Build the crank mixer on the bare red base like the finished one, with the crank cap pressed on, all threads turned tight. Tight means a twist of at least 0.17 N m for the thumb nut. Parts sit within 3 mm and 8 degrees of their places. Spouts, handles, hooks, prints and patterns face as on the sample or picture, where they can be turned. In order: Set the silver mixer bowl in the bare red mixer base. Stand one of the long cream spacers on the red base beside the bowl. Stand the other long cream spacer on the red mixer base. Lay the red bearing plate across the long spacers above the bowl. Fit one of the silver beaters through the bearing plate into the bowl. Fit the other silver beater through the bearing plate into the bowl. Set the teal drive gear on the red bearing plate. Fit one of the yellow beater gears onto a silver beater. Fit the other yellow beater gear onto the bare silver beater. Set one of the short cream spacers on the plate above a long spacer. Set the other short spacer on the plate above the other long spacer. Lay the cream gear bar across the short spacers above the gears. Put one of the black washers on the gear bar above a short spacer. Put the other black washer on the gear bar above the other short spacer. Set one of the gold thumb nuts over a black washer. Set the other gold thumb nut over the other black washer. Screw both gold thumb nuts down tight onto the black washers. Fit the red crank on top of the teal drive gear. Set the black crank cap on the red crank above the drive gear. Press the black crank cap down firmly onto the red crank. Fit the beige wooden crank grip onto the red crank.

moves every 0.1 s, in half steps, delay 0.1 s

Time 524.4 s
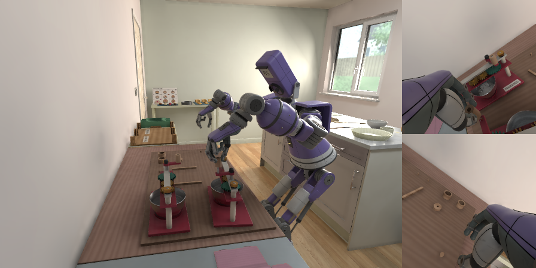C515 R506584605500600500402500482038t515520624i524573625m506573626r490540566e563567671 L517571432499600501598501518011t514466624i525442625m506440625r490457556e606555452

L499512497501502498500
L501524494
L503526495503500499500
L502520496503500499500
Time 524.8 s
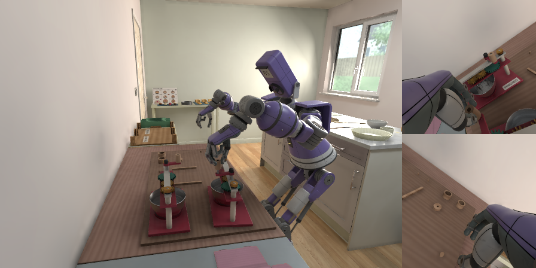C515 R506584605500600500402500482038t515520624i524573625m506573626r490540566e563567671 L517575431500600502598500518011t514466624i525442625m506440625r490457556e606556452

L501516498
L500516500
hold
hold
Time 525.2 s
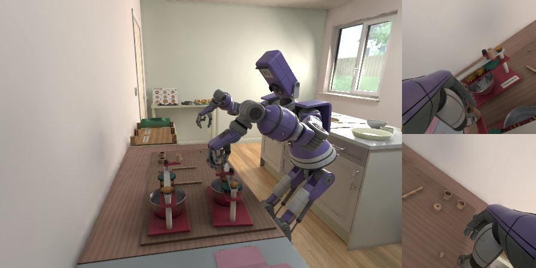C515 R506584605500600500402500482038t515520624i524573625m506573626r490540566e563567671 L517578431500600503598499517011t514466624i525442625m506440625r490457556e607557452

hold
L501500498
L502502496
Lt502482494i497511496
Lt502486496i497508497m500506498
